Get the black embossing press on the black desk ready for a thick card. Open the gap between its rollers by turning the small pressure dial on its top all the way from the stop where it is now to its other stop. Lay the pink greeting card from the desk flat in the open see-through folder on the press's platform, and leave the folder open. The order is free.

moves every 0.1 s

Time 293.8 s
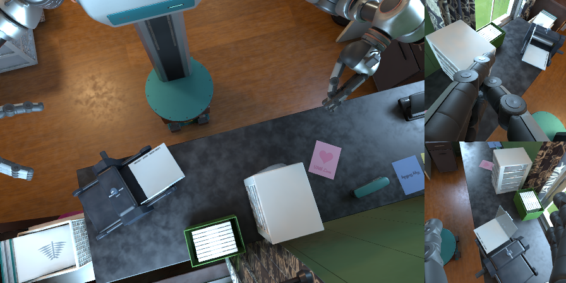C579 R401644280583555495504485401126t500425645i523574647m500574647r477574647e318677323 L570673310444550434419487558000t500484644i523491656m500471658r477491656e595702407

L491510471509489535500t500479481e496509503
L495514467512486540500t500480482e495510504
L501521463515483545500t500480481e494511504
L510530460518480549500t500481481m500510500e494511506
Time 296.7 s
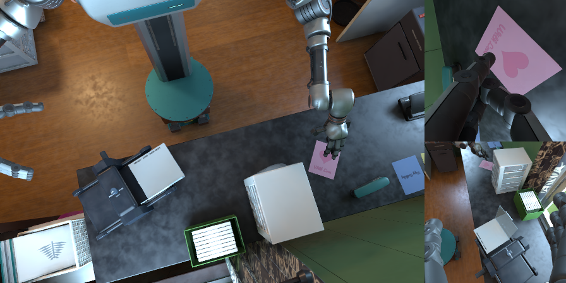C579 R401644280583555495504485401126t500425645i523574647m500574647r477574647e318677323 L613775293512580441483560578000t500478638i523491656m500470657r477491656e584719410

L501503499t500490491m500515498
L501506498t500492492m500516498
L500512497t500491491m500512500
L501519495m500512500
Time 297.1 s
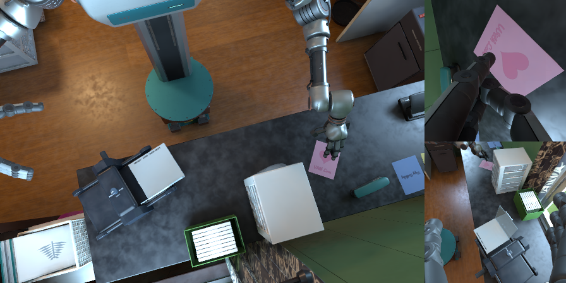C579 R401644280583555495504485401126t500425645i523574647m500574647r477574647e318677323 L613778293512580441484560578000t500478637i523491656m500470657r477491656e583720409

L502523494t500490490m500516499
L502523494t500491492m500514499
L501521495t500490491m500513499
L500517497t500491492
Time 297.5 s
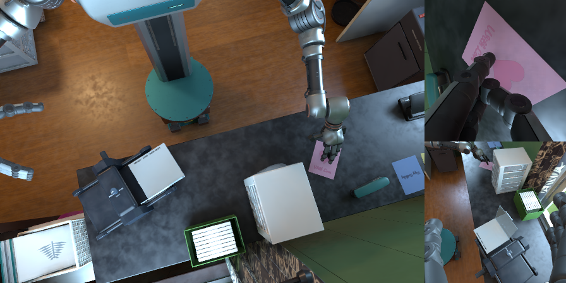C579 R401644280583555495504485401126t500425645i523574647m500574647r477574647e318677323 L614787290512580441484560578000t500478637i523491656m500469657r477491656e580723404

L501512498t500489491
L500509499t500491492m500513498
L500506500t500489491
L500504501t500490492m500514498
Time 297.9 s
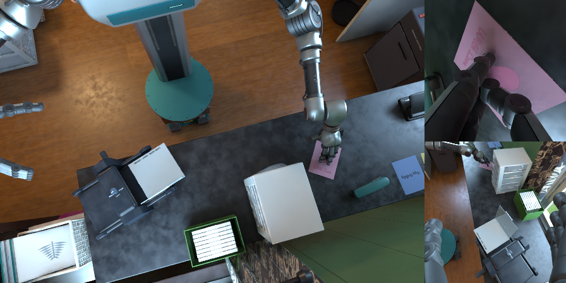C579 R401644280583555495504485401126t500425645i523574647m500574647r477574647e318677323 L614792289512580441484561578000t500478637i523491656m500470657r477491656e578724402

Lt500492493i500498500m500512499r500498500
Lt500491492m500516498
Lt500492492m500513499
Lt500490491i500501499m500516498r500501500
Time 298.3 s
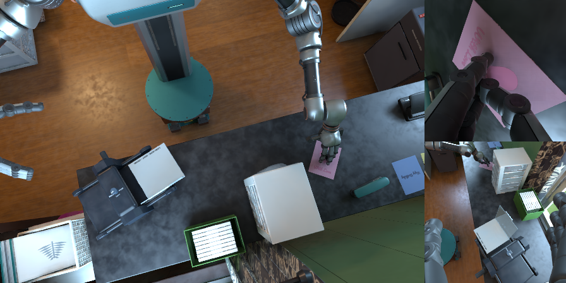C579 R401644280583555495504485401126t500425645i523574647m500574647r477574647e318677323 L614792290513580441484561578000t500477637i523489655m500469657r477489656e578725402

Li500502499m500512500r500502499
L500501501t500492492m500513500
L499501504i500503500m500516499r500502499
L497501511501499500500t500491492m500514499r500503499
L495501519r500501500
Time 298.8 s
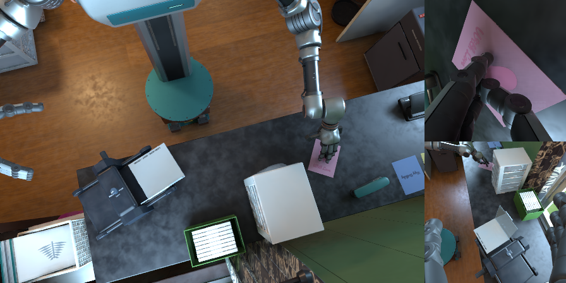C579 R401644280583555495504485401126t500425645i523574647m500574647r477574647e318677323 L613792293513580441483560578000t500478637i523489656m500469657r477490655e578725404

L492502528500499500500t500491493r500501500
L490502536500498500500t500490492i500504499m500513498r500502500
L489502541500497500500t500491493r500504500
L488502542500497501500t500490492i500505499m500514498
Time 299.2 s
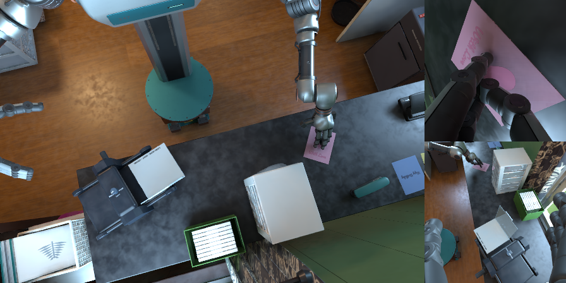C579 R401644280583555495504485401126t500425645i523574647m500574647r477574647e318677323 L610793306515580441481561577000t500478637i523488656m500469657r477488656e579725420

L488502543500497501500t500491493i500506499m500513498r500506499
L487502543501497500500t500491492m500516498r500503499
L488502541501497500500t500491491i500505499m500517498r500505499
L488502540500497500500t500492492i500506498m500513500r500503499
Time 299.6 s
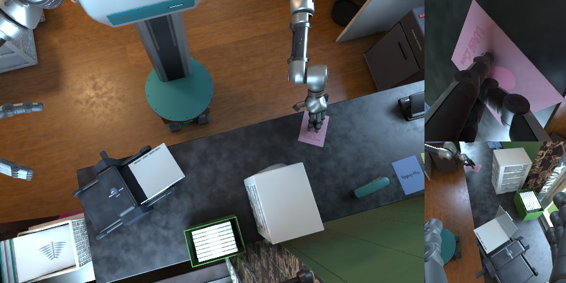C579 R401644280583555495504485401126t500425645i523574647m500574647r477574647e318677323 L604792326518580442477561576000t500477637i523490656m500469656r477489656e577723438

L490502534500498500500
L492502527t500491492i500505498
L495503518501499501500t500492493m500515498r500504499
L497503510m500514498r500505498
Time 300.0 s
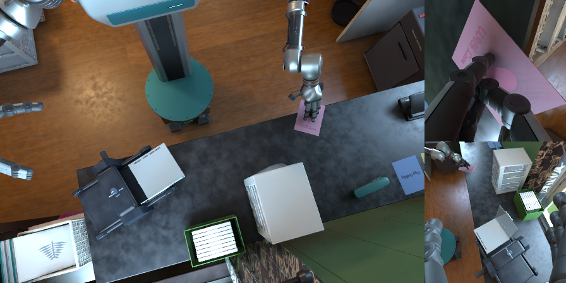C579 R401644280583555495504485401126t500425645i523574647m500574647r477574647e318677323 L601792336519580442475561576000t500477637i523491655m500469657r477490656e575721449

L499501505t500491492i500505499m500514498
L499498502t500492494
L500492501t500491492i500505499r500505499
L500485500t500491493i500502499m500516498r500503500
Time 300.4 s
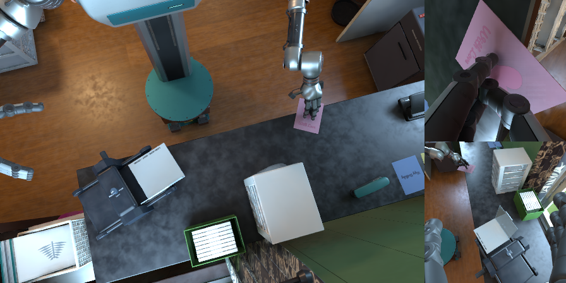C579 R401644280583555495504485401126t500425645i523574647m500574647r477574647e318677323 L601790337519580443475560576000t500477637i523495654m500469656r477494654e575720451

L500478499t500491492i500498501m500513499r500498501
L500473500t500493493i500496501r500497501
L500474500t500492492i500496501m500517498r500497501
L500481500t500491492m500513499
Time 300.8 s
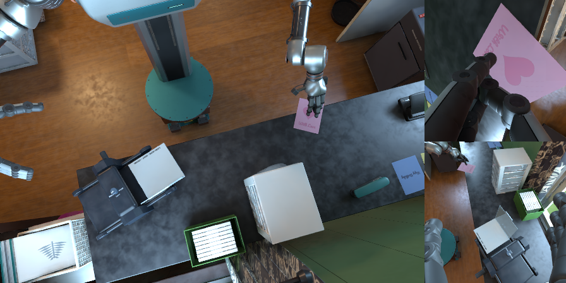C579 R401644280583555495504485401126t500425645i523574647m500574647r477574647e318677323 L601779337519580443475560576000t500477637i523492655m500469656r477491656e579714453

L500489499t500493494m500513499r500499500
L500496500t500492494m500517498
L500499500t500491492m500513499
Lt500491493
Lt500492493m500513499
Lt500505503i500494501m500503500r500494501
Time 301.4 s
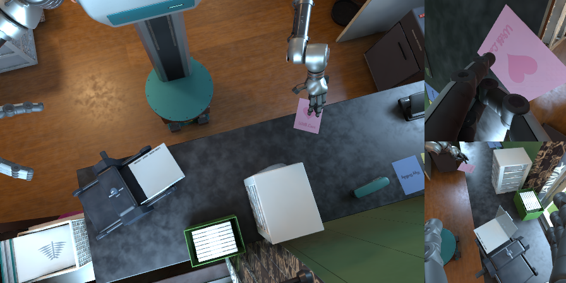C579 R401644280583555495504485401126t500425645i523574647m500574647r477574647e318677323 L601777337519580443475560576000t500476637i523491655m500468656r477491655e580713453

Lt500521511i500477502m500489500r500481502
Lt500556519i500455498m500469496r500460499
Lt500585509i500447492m500458491r500444492
Lt500585496i500462492m500470492r500456491
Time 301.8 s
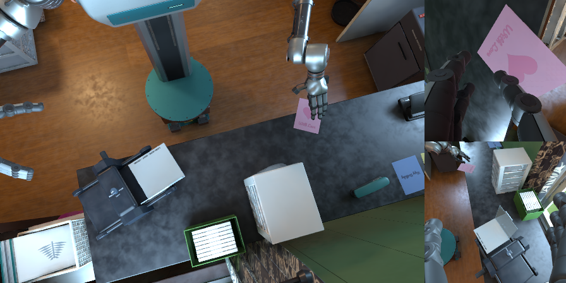C579 R401644280583555495504485401126t500425645i523574647m500574647r477574647e318677323 L601777337519580443475560576059t500520655i523453655m500443654r477456656e580713453

Lt500559489i500479494m500485495
Lt500531490i500486495m500490496r500486495
Lm500494497r500492497
Lt500503498i500495497m500498498r500497498
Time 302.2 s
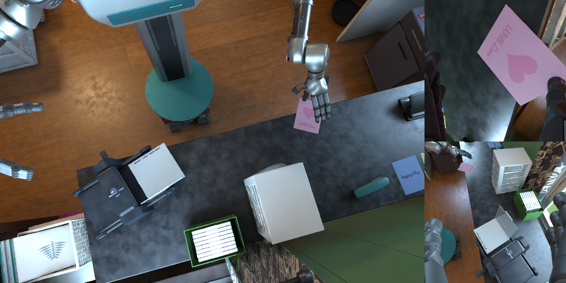C579 R401644280583555495504485401126t500425645i523574647m500574647r477574647e318677323 L601777337519580443475560576126t500576645i523429648m500424648r477428648e580713453

L501501503498500499500t500495500i500504499m500507499r500505499
L501502508497501499500t500488500i500510499m500512499r500511499
L501504517494502498500i500511500r500511500
L502506525490503497500t500491499i500510499m500509499r500511499
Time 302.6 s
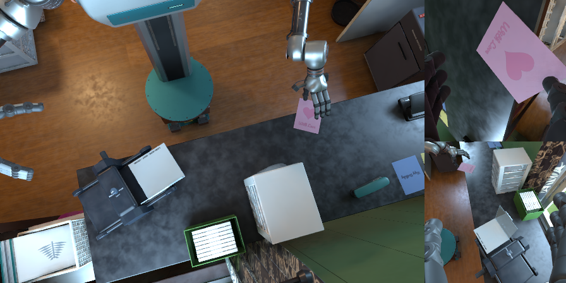C579 R401644280583555495504485401126t500425645i523574647m500574647r477574647e318677323 L601778339519578440477563574116t500568646i523435647m500434647r477436647e577713458

L503509530487504496500t500493500i500511500m500510500r500511500
L503512532485504496500t500494500i500511500m500511500r500511500
L502514527485504496500t500493500i500512500m500512500r500512500
L501516520487503497500t500492499i500511500m500512500r500512500
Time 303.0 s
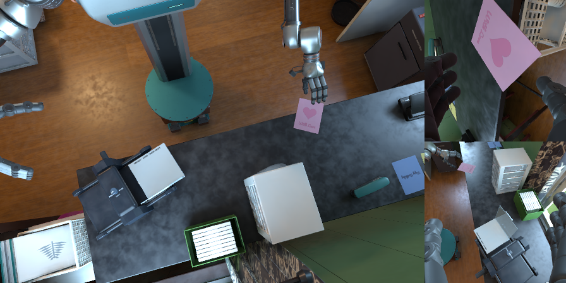C579 R401644280583555495504485401126t500425645i523574647m500574647r477574647e318677323 L602783353519561423485579560094t500559646i523450647m500448647r477450647e564715472

L501517515489502498500t500492499i500511500m500512500r500512500
L501518511489502498500t500491499i500512500m500512500r500512500
L500518506490503498500t500491500i500512500m500512500r500512500
L500516502491502498500t500490500i500512500m500512500r500512500
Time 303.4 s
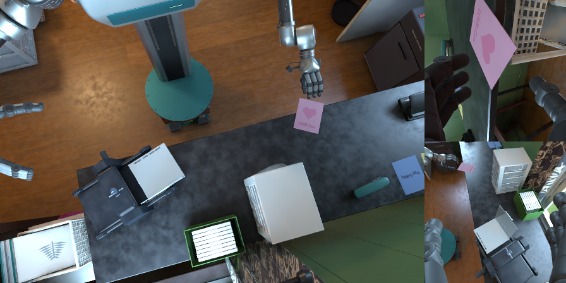C579 R401644280583555495504485401126t500425645i523574647m500574647r477574647e318677323 L602790358517547414490588546070t500550645i523464647m500462647r477465647e558719473

L500513497493501498500t500489500i500512500m500512500r500512500
L500510492495501499500t500489500i500512500m500512500r500512500
L499507487497501499500t500488500i500511500m500512500r500507500
L499505485t500488500i500506500m500505500r500505500
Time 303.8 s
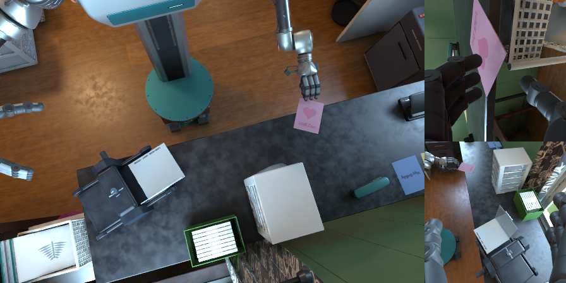C579 R401644280583555495504485401126t500425645i523574647m500574647r477574647e318677323 L602794355517539410493592539044t500538645i523478647m500476647r477478647e556725468

L499503486t500488500i500504500m500505500r500504500
L500501488500500500500t500488500m500503500
L500499491t500488500i500502500m500503500
L500500495t500496499i500504499m500504499r500504499
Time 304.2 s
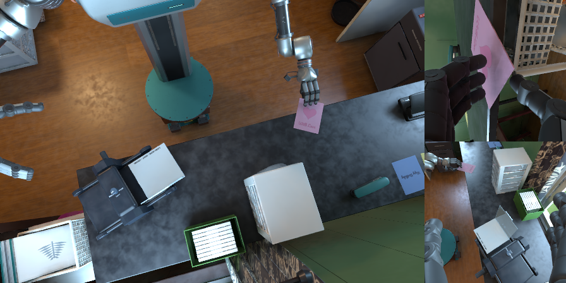C579 R401644280583555495504485401126t500425645i523574647m500574647r477574647e318677323 L602795349517539410493592539026t500525645i523481647m500481647r477481647e556727464

L500500497t500499500i500501500m500501500r500501500
Lt500499500
Lt500491498i500503499m500503499r500503499
Lt500497500i500499500m500499500r500499500
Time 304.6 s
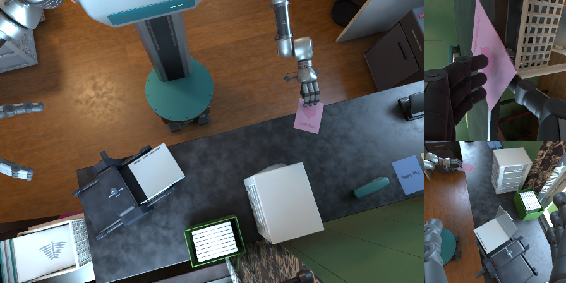C579 R401644280583555495504485401126t500425645i523574647m500574647r477574647e318677323 L602795349517539410493592539021t500522645i523483647m500483646r477483646e556727464

Lt500496499i500503499m500503499r500503499
Lt500499501i500502501m500502501r500502501
Lt500497501i500504501m500504501r500504501
Lt500497501i500504501m500504501r500504501
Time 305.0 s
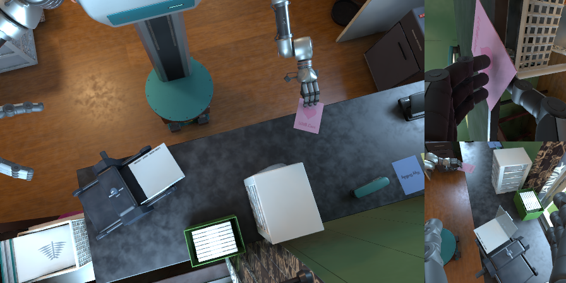C579 R401644280583555495504485401126t500425645i523574647m500574647r477574647e318677323 L602795349517539410493592539015t500518645i523486647m500485647r477486647e556727464

Lt500495500i500506500m500505500r500506500
Lt500495500i500506500m500506500r500506500
Lt500495500i500506500m500506500r500506500
Lt500495500i500506500m500506500r500506500
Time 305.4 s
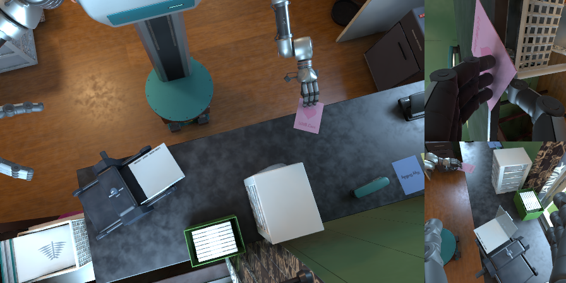C579 R401644280583555495504485401126t500425645i523574647m500574647r477574647e318677323 L602795349517539410493592539004t500513645i523492647m500491647r477492647e556727464

Lt500495500i500504499m500505499
L500498500499500500500t500497499m500502499r500502499
L500496499t500493496i500504497m500503498r500504497
L500492498498500500500t500489494i500506497m500504497r500506496
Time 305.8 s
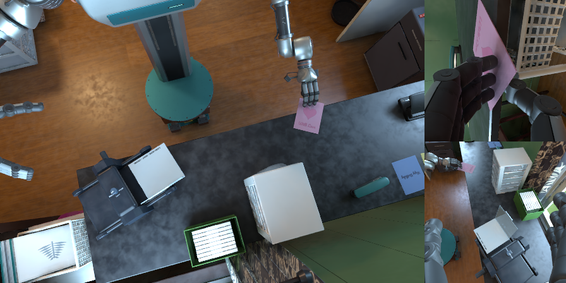C579 R401644280583555495504485401126t500425645i523574647m500574647r477574647e318677323 L602794349517538409493592538001t500512646i523494647m500494647r477494648e556727464

L501487496496500499500r500506497
L500482495495501499500i500506498m500505498
L498477493494501499500r500506498
L492478491494501499500
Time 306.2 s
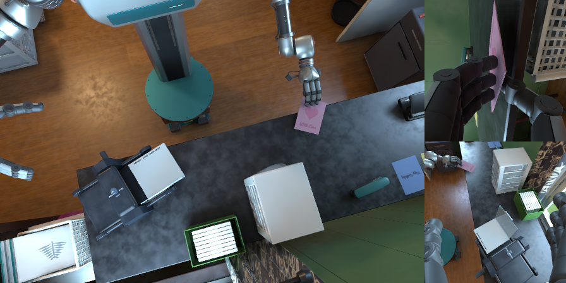C579 R401644280583555495504485401126t500425645i523574647m500574647r477574647e318677323 L602786346516532407495595531000t500510644i523495647m500494646r477494646e556727465

L484480490495503499500
L474484488497505500500
L464488485498506500500
L457490484498507500500
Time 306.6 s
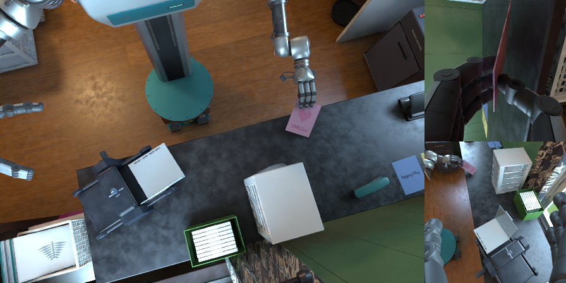C579 R401644280583555495504485401126t500425645i523574647m500574647r477574647e318677323 L591779341511527404497596527000t500510644i523495647m500494646r477495647e553728466

L452492483499508500500
L450493483500509500500
L450494482500509500500
L450494482500509500500
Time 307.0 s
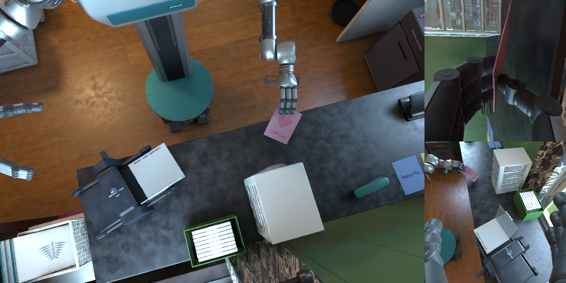C579 R401644280583555495504485401126t500425645i523574647m500574647r477574647e318677323 L569776333499526403500597526000t500510644i523495647m500494646r477495647e550730466

L449493483500509500500
L449493483500509500500
L450493482500509500500
L450494483500509501500
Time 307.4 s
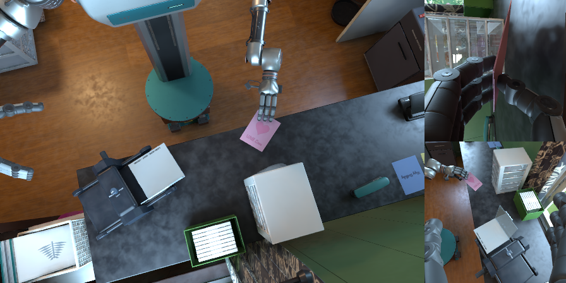C579 R401644280583555495504485401126t500425645i523574647m500574647r477574647e318677323 L547773325487526404504597526000t500510644i523495647m500494646r477495647e547734462

L450494483500509501500
L450493482500509500500
L450493482500509500500
L450493483500509500500t500492497i500507497r500506497
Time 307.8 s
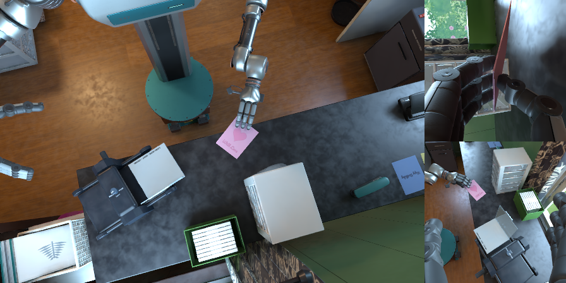C579 R401644280583555495504485401126t500425645i523574647m500574647r477574647e318677323 L524770317475526407507597525000t500510644i523495647m500494646r477495647e545739454

L450493483500509500500
L450494482500509500500
L450494482500509500500
L451494482500509500500
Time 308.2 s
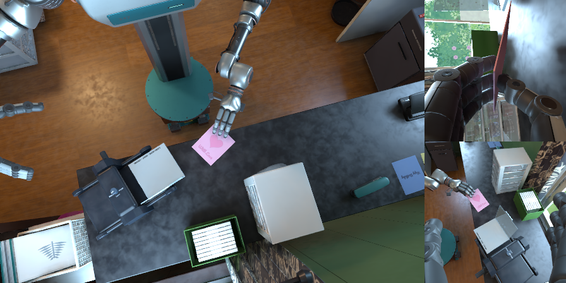C579 R401644280583555495504485401126t500425645i523574647m500574647r477574647e318677323 L502767309463526411510597524000t500510644i523495647m500495646r477495646e542744444

L450493482500508501500
L451494481500508501500
L451496480500507500500
L452497478500506500500
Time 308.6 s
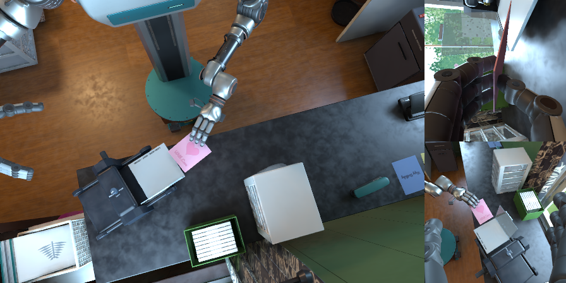C579 R401644280583555495504485401126t500425645i523574647m500574647r477574647e318677323 L483765302454525415512597522000t500510644i523495647m500495646r477495646e536749430

L454498477501505500500
L460499479501503500500
L468499482500502500500
L477500488
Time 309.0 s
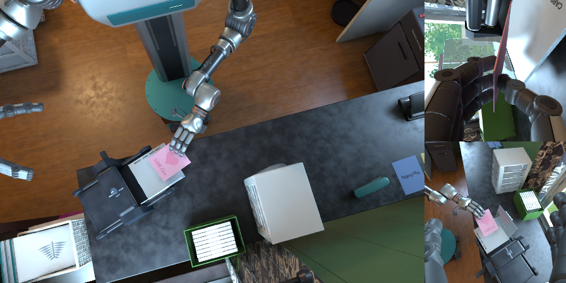C579 R401644280583555495504485401126t500425645i523574647m500574647r477574647e318677323 L464764293450526417513597522000t500510644i523495647m500495646r477495646e525752418

L486500492500501500500
L493500496
hold
hold
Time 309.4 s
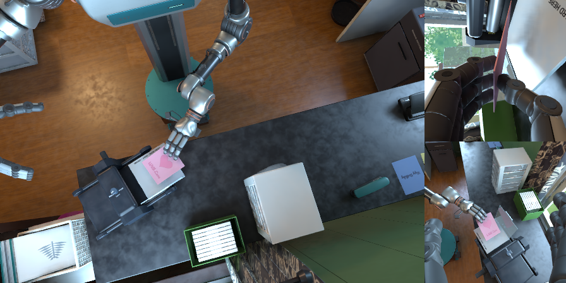C579 R401644280583555495504485401126t500425645i523574647m500574647r477574647e318677323 L458764289449526418514597522000t500510644i523495647m500495646r477495646e522753415

L500502500
L501506500
L502510500501501499500
L502514500502501499500
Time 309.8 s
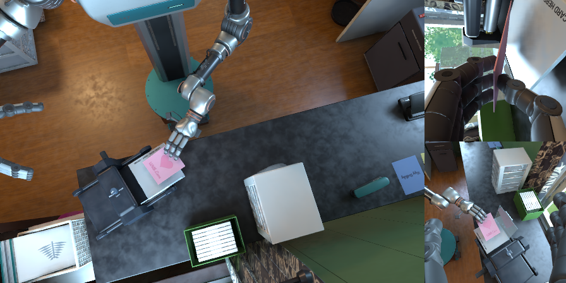C579 R401644280583555495504485401126t500425645i523574647m500574647r477574647e318677323 L459767289448526419514596522000t500510644i523495647m500495646r477495646e522753414

L502516501503501498500
L502517502504501497500
L502516502506500496500
L502516503507500496500
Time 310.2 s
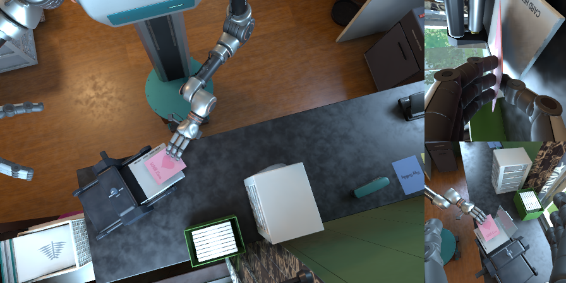C579 R401644280583555495504485401126t500425645i523574647m500574647r477574647e318677323 L459774290449533421518594528000t500510644i523495647m500495646r477495646e524752413

L501514503506500496500
L501513502506500496500
L501511501506500496500
L501510501505500497500m500503499
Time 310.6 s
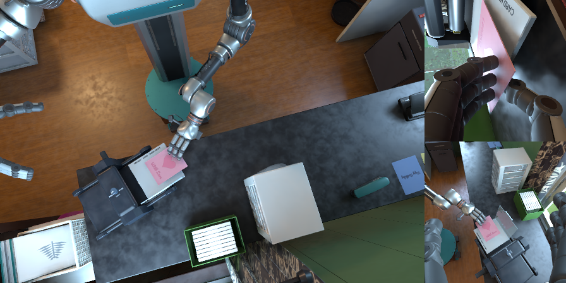C579 R401644280583555495504485401126t500425645i523574647m500574647r477574647e318677323 L460779291451542424523591535000t500511645i523495647m500495646r477495646e524752412

L500507500504500498500
L500504500
L500502500501500499500
hold
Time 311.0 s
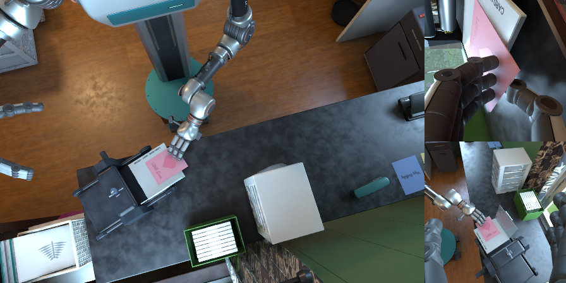C579 R401644280583555495504485401126t500425645i523574647m500574647r477574647e318677323 L460782291452546426525589539000t500512645i523495647m500494646r477495646e524752411

L500501500
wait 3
Lt500495498i500503499m500501500r500503499
L500501500t500499500i500501500m500501500r500501500
L500502500t500501500i500499500m500499500r500499500
L500502500t500501500i500498500m500498500r500498500
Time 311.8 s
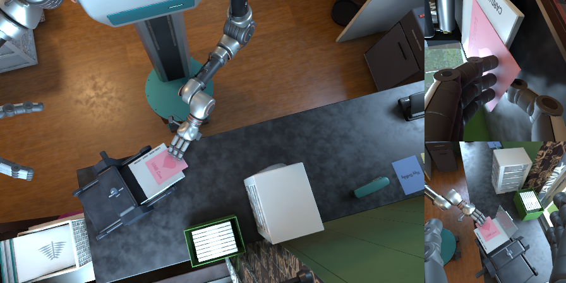C579 R401644280583555495504485401126t500425645i523574647m500574647r477574647e318677323 L460782291452547426525589539002t500514646i523494647m500494646r477494647e524752411

L500502500t500501499i500497500m500497500r500497500
L500503500t500502499i500497500m500496500r500497500
L500504500t500508499i500489499m500489500r500489500
L500505500i500487499m500486500r500489500
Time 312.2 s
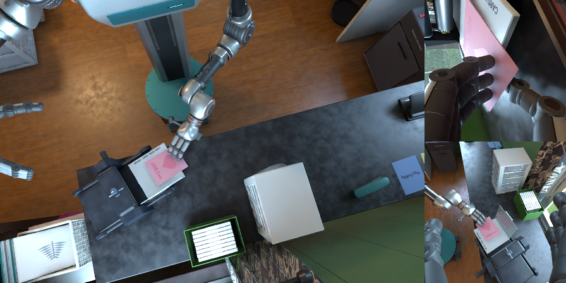C579 R401644280583555495504485401126t500425645i523574647m500574647r477574647e318677323 L460783291452547426526588539009t500516645i523489647m500489646r477490646e524752411

L500505499t500505500i500486499m500489500
L500504499i500494500m500496500
L500504500i500500501
hold
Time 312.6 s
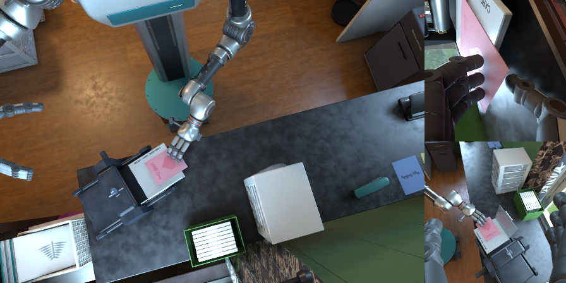C579 R401644280583555495504485401126t500425645i523574647m500574647r477574647e318677323 L460786291452547426526588539024t500521645i523478646m500480646r477481647e524752411

L498501499
L496501497m500501500
L493501495i500502499
L490501493
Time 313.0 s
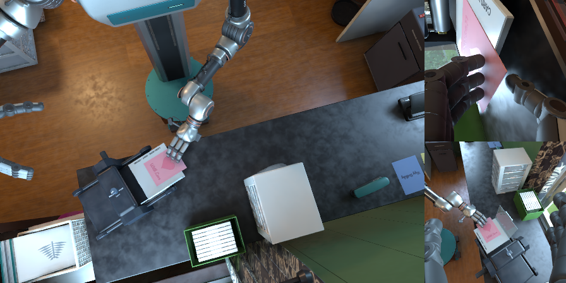C579 R401644280583555495504485401126t500425645i523574647m500574647r477574647e318677323 L459786290452547426525589539024t500521645i523479647m500480646r477480647e522752410

L488501492i500502499
L488501492m500502500
L488501492i500502500
L489501492
